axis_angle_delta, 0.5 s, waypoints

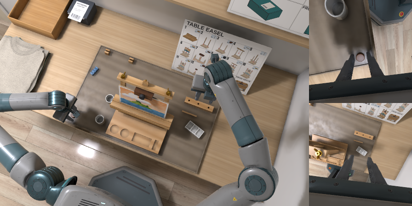R 623 -166 367, 0 0 -100, 21 -98 0, 44. L 376 392 23, 0 0 -100, -100 0 0, 39. Camera 235 -135 1455, 25 12 -96, 43 -90 0

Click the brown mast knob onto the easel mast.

right position: 0.0 0.0 0.0
left position: -0.1 0.0 0.0; gripper: 0.0
